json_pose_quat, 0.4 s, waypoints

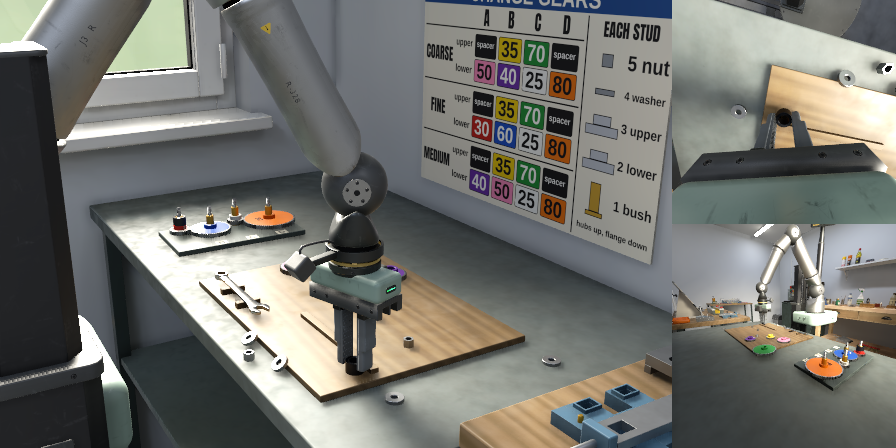R -93 -392 31, 0 0 -100, 95 33 0, 22. Base. Camera -875 54 506, 84 -45 -32, -48 -88 -1
{"arm": {"position": [-0.093, -0.392, 0.031], "rotation": [0.001, -0.581, -0.814, -0.001], "gripper": 0.022}, "base": [0.000, 0.000, 0.000]}

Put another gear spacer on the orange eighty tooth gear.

{"arm": {"position": [-0.093, -0.392, 0.039], "rotation": [0.002, -0.581, -0.814, -0.001], "gripper": 0.000}}
